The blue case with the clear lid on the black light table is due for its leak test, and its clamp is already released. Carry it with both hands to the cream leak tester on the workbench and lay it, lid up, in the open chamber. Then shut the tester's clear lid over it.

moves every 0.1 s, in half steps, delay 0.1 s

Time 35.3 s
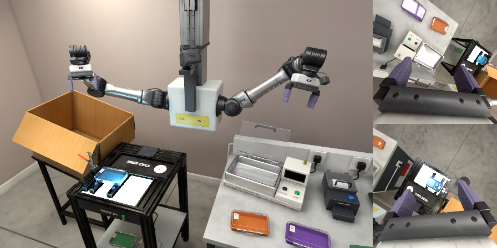C528 R378590514515582445406495466094e363613594 L607596468474593476403475507094e637583553

hold
R500496500 L500496500
R500488500e500488500 L500488500e500488500
R500474500e500474500 L500474500e500474500
R500462500e500462500 L500462500e500462500
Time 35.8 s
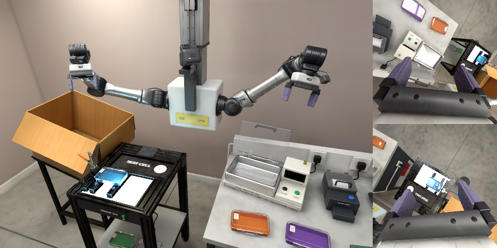C528 R378588515515582445406495466094e363612594 L607594468474593476403475507094e637582553

R500452500e501456497 L500454500e497456499
R500450500e502452496 L500450500e497454499
R500454500e501456497 L500454500e499456498
R500456500e500458500 L500456500e500456500
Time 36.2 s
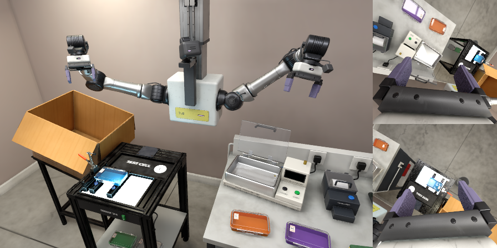C528 R378578515515582445406495466094e363603593 L607584468474594476403475507094e637573553

R500458500e500456500 L500456500e500456500
R500458500e500456500 L500456500e500456500
R500458500e500458500 L500458500e500458500
R500458500e500458500 L500460500e500458500
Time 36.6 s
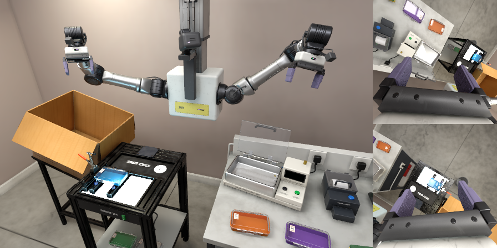C528 R378568515515582445406495466094e363593593 L607574468474594476403475507094e637563553

R500460500e500458500 L500460500e500460500
R500462500e500460500 L500460500e500460500
R500460500e500460500 L500460500e500460500
R500458500e500458500 L500460500e500460500
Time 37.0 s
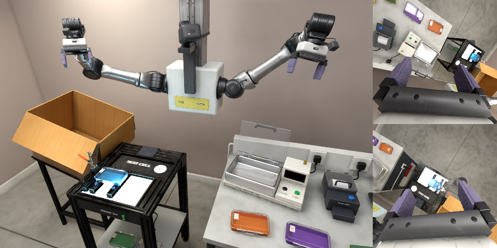C528 R378560515515582445406495466094e363585593 L607566468474593476403475507094e637554553

R500460500e500460500 L500462500e500460500
R500464500e498462501 L500464500e502462499
R500472500e497466507 L500470500e505464501
R500482500e497476507 L500480500e505476501
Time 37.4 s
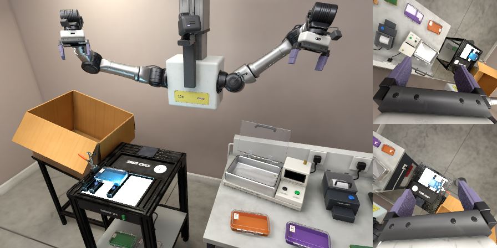C528 R378551515515582445406495466094e363576593 L607557468474593476403475507094e637546553

hold
L500500500
hold
hold
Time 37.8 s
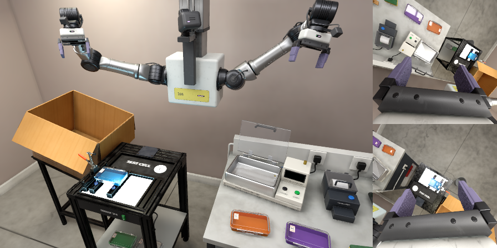C528 R378550515515582445406495466094e362573594 L607556468474593476403475507094e638543553

hold
B500497500
B500487500
B500471500
B500457500
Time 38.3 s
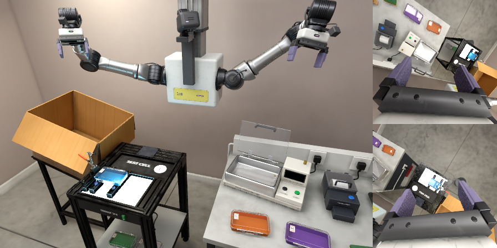C528 R376550515516582445406495466094e361573595 L604556469475594475403475507094e636543554

B500449500
B500449500
B500456500
B500469500
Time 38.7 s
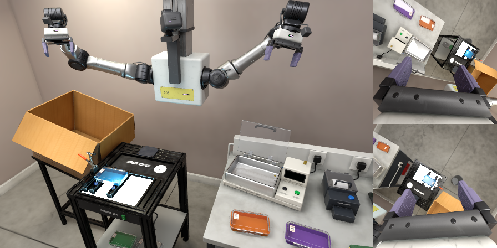C528 R355550523515582445406495466094e342573601 L584556476474593476403475507094e617543560

B500486500
hold
hold
hold
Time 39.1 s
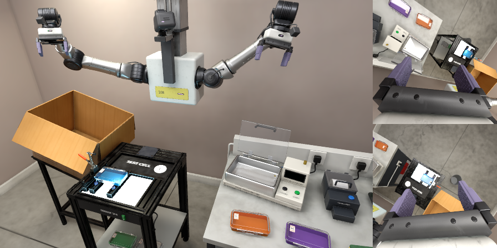C528 R350550525516582445406495466094e334573604 L579556478474594475403475507094e609543563

hold
hold
hold
L500502500
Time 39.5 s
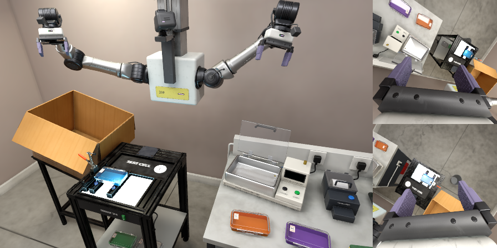C528 R350550524515582445406495466094e334573604 L579556478474593476403475507094e609543563

L505508497500498500500
L513522494499496503500
L520538490499494503500
L526556485499494505500e529544494
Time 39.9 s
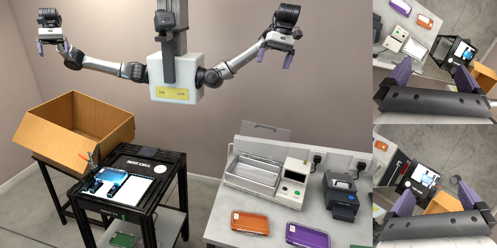C528 R350550524515582445406495466094e334573604 L581559477474593475404474505094e610544563

L527574479499492505500e536560490
L523594472499492505500e538572486
L513606467497492507500e538580482
L496616463496496509500e535588472
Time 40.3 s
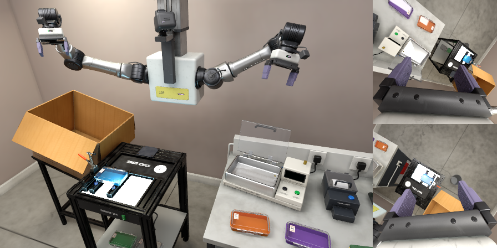C528 R350550524515582445406495466094e334573604 L586577472471592472405470500094e617556561

L476622461496500509500e529594464
L455624457499502510500e521598450
L438620456500506512500e510600435
L422616456503508512500e500598430
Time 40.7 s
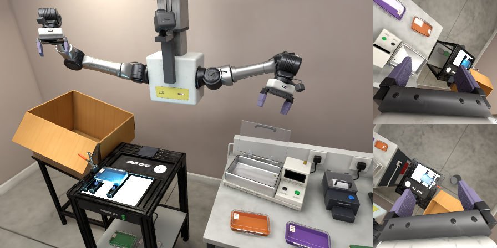C528 R350550524515582445406495466094e334573604 L579603463464589471407463501094e623576553

L404608457503512512500e489590423
L387598460500516512500
Re500502500 L376584465499518510500e468576419
L369572472498518508500e459568417
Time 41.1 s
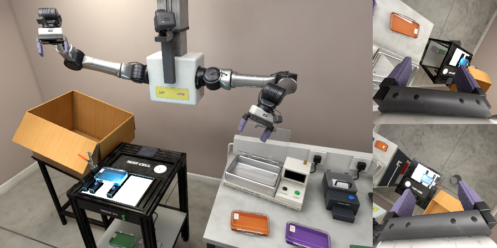C528 R350550524515582445406495466094e334573604 L557625455454585476411455509094e621596537

L364556479495520508500e451558419
L367550489496520505500e451546427
L374538496496520505500e451534434
L384526502493520504500e449526439
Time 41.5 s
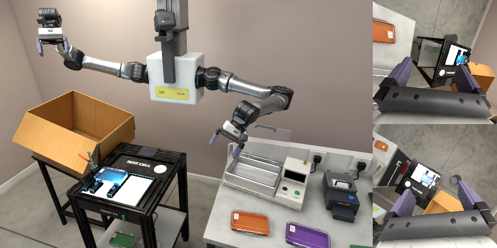C528 R350550524515582445406495466094e334573604 L528638451447583482416451523094e611609520

L397520508494518501500e453520449
L415516509494514501500e458514458
L432510508495512503500e467510469
L452506506497508502500e474506476
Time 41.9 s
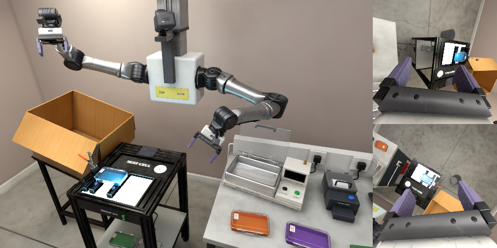C528 R350550524515582445406495466094e334573604 L507642453443581485420451536094e600614508

L473502505497504499500e485500486
L488500503
hold
hold
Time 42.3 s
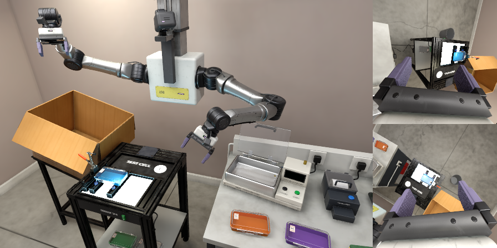C528 R350550524515582445406495466094e334573604 L502642454443581485422452539094e596614505

hold
hold
hold
L502500499
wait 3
R505526490505508497480 L473508517497506499478
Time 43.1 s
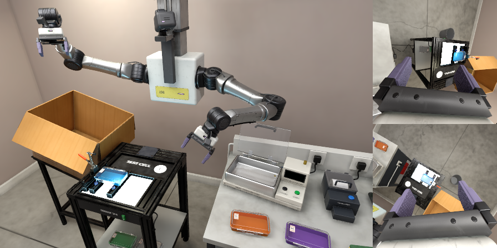C528 R350550524515582445406495466094e334573604 L502642453443581485422452539094e597614505

R510554478510516494500 L441514533495512499500
R513582467516526492500 L411520549491516496500
R514598461520536490500 L395522559487522494500
R516612457523546488500 L385522565484528493500
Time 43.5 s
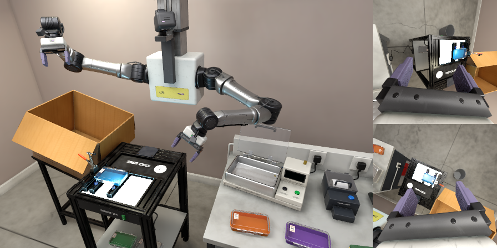C528 R352563519511586451402502480080e333576603 L488646461443581486425456549084e591617501

R518618456526552489500e500516477 L383522566484530493500e412522450
R518624456527558491500 L382522564481534492500e404518453
R516626457526564493500 L382522564480536494500e395520458
R515628458526568496500 L385522565480538494500e392518465
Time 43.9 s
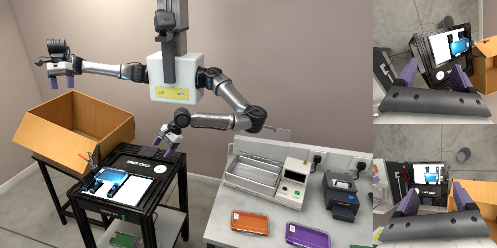C528 R356589510501594465403509522074e333580598 L463650476445583489437467570072e572622491

R516630460522570498500 L389524564480538494500e389514471
R517628462520570502500 L393524560480538494500
R515628463519572505500 L397526557480538494500
R513628464517572509500 L403526556480540494500
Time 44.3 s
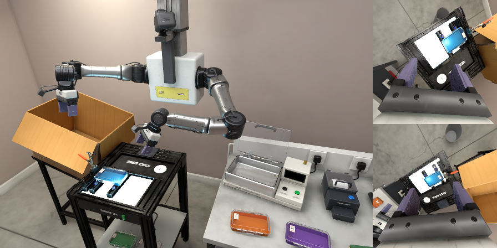C528 R359617501488598484427502568074e335585586 L439656489446584492459482589072e548626484

R513630467514570512500 L405528555480540494500
R512630469511570514500 L409532550481538495500
R512632469509568518500e537542426 L412536548482538497500
R513632471506564522500e543550425 L418540547484536496500e411500514
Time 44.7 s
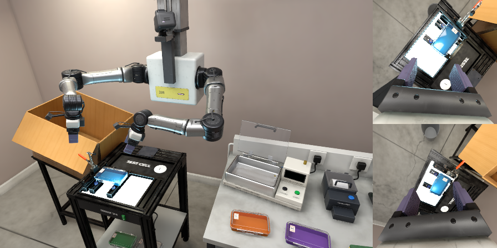C528 R361645494476597504472489595074e341593569 L419662501448585495486498599072e525627484

R511630472505560523500e548562429 L422544545484534496500
R511632475502556522500e553568433 L428548539484532496500
R510632478500550523500 L434556538486530497500
R508626481499542522500 L446558530489526497500
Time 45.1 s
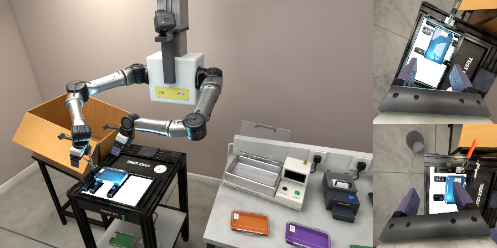C528 R364674488465591521517485597074e351606554 L403672510450587497512510599072e506629489

R507616484499534517500 L456560524490520499500
R504594488499518510500 L469552519496510500500
R504568491 L479542512
R501536495 L490524503
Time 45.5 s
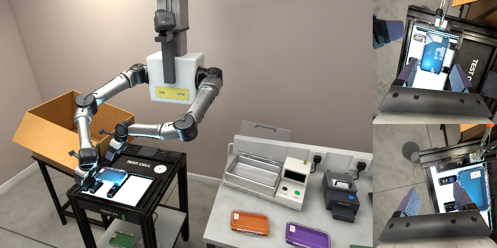C528 R365697485460587528538487592074e363621544 L394684516451587499524515596072e495633495

hold
hold
hold
L500500500
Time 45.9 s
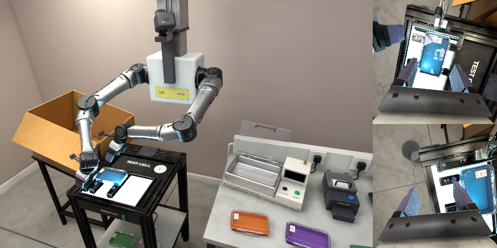C528 R365699485460588528537488592074e365624543 L393686516451587499523515596072e494635496

hold
R513502502500502500500 L492510502
R535508507 L481528504
R548524513 L475550506
R547542516 L477570505498502501500
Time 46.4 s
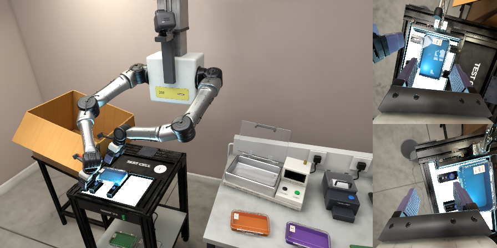C528 R370701486461588528538488592074e366624543 L391690516451587499524515596072e493636498

R533556513 L482576501
R519560508 L491570501
R507552503 L496556500
R501540502 L499540498
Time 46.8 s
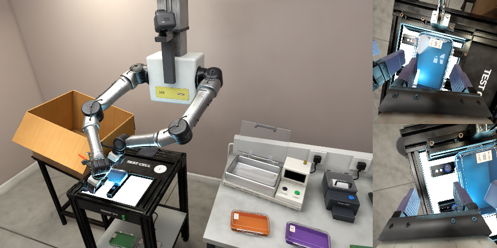C528 R376712488461587528538488592074e370631542 L387706517450587499524515596072e489644505

R502526503 L500526496
R502512508 L499512494
R503504510 L498504492
R502500511 L496502489
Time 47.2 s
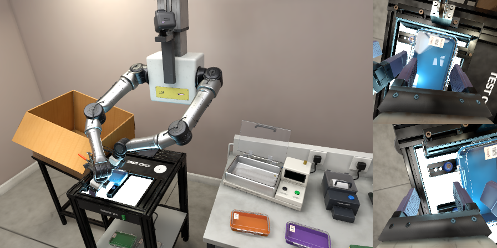C528 R376717489461588528538488592074e372634542 L387710516450587498524516596072e488647507

R502498511 L496502489
R504496511 L497500488
R504496511 L496502486
hold
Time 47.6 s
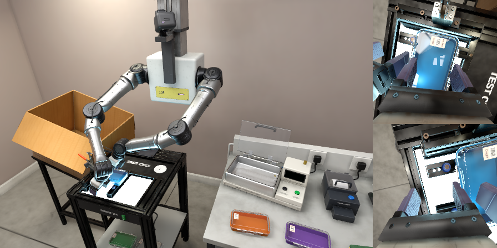C528 R377716490460588526538489592071e371634543 L387710516451587499525515596073e487646507

hold
R504498511 L495502484
R505496516 L495500480
R507484515 L495488480
R508470514 L498474480
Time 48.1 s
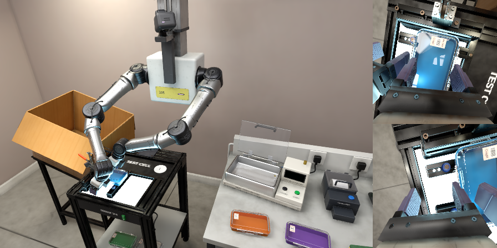C528 R377716490460588525537491592070e370633544 L387710515451587500525514596074e487646507

R515452510 L504458476
R525440506 L514444473
R540430504508500498500e492458491 L527434472496494500500
R550422505508496498500 L536426474496492500500
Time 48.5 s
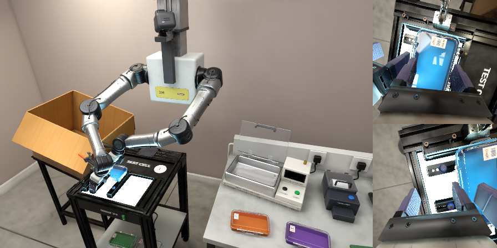C528 R378707490459588525537491592071e367629544 L388701515451587500525514596075e490642503

R557422510506494499500 L541426480497490502500
R559428513506492499500 L540432485497488502507
R553440522508490498500 L534444494495486503500
R545452529507490496500 L525456499495486503500e519476481
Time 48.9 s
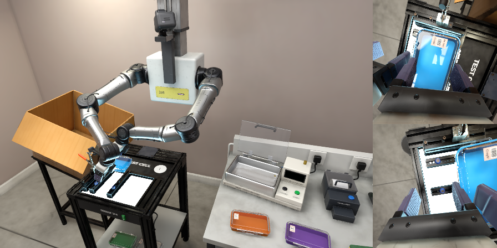C528 R388692489457588523532491594071e366620541 L397685515452587498520513597075e498635495

R530466534507492496500 L512470504497488502500e506484491
R518480534508494498500 L503484505496490500500
R511490526 L498494497
R509496518506500499500
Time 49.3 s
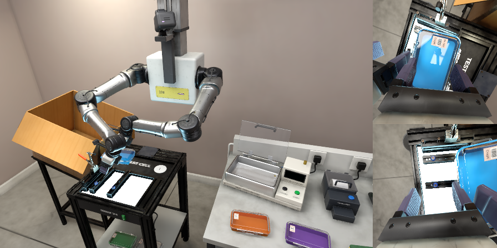C528 R394684493456588520525491596071e364616542 L401678519452587494512513598075e500632493

L498502480
hold
B500501500
B500503499
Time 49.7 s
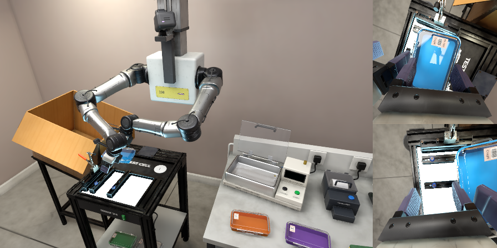C528 R394684494456588519524491597071e364615542 L401678520452588494512513599075e499632493

B500507497
B500513496
B500518494
B500523492
